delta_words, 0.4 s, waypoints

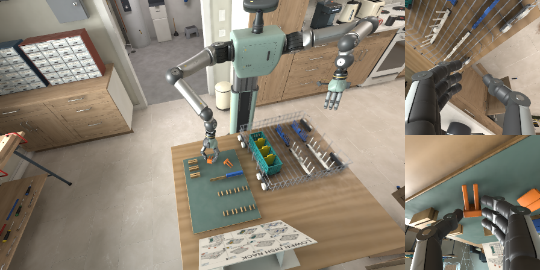R -45 968 652, -9 90 -42, 98 -1 -22, 30, tips 0 -24 145, 23 23 146, 0 23 147, -23 23 146. L 658 713 793, 3 96 -28, 60 21 77, 35, tips 0 27 145, 23 -26 146, 0 -26 146, -23 -26 147. Base. Camera 1014, -7 75 66, 100 10 0

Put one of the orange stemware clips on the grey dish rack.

R right 1 up 19 away 7 close 19t500526489i500488496m500485496r500488496 L right 0 open 1t500500500i500500500m500500500r500500500 B500500500
